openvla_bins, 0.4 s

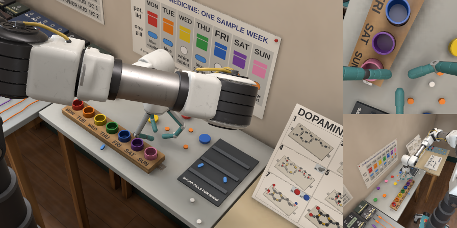R -45 85 1329, -2 73 68, 69 -48 54, 30, tips 0 -21 167, 19 11 167, -18 10 167. Base. Camera 1805, 2 -73 -68

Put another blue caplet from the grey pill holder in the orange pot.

195 158 101 128 130 131 43 128 128 128 128 128 128 128 128 128 128 128 128
